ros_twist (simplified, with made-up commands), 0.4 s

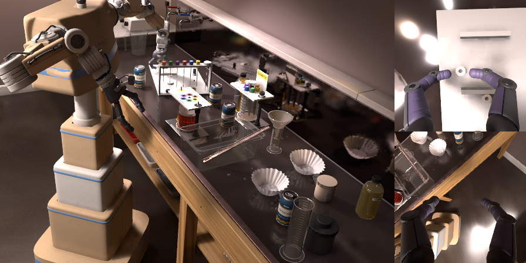R 414 -418 371, 54 17 -82, 3 -98 -18, 84, tips 0 -51 146, 0 50 146. L 79 791 33, -16 30 -94, 88 48 0, 32, tips 0 24 130, 0 -24 131. Base. Camera 885 -1582 1059, -19 84 -50, 96 26 7

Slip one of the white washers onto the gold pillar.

right_twist: {linear: {x: 0.000, y: 0.000, z: 0.000}, angular: {x: 0.00, y: 0.00, z: 0.00}}
right_gripper: {position: 0.084}
right_thumb: {thumb_x: 0.000, thumb_y: 0.000, thumb_z: 0.000}
right_index: {index_x: 0.000, index_y: 0.000, index_z: 0.000}
left_twist: {linear: {x: 0.001, y: -0.002, z: -0.004}, angular: {x: 0.00, y: 0.00, z: 0.00}}
left_gripper: {position: 0.031}
left_thumb: {thumb_x: 0.000, thumb_y: 0.000, thumb_z: 0.000}
left_index: {index_x: 0.000, index_y: 0.000, index_z: 0.000}
cmd_vel: {linear: {x: 0.000, y: 0.000}, angular: {z: 0.000}}
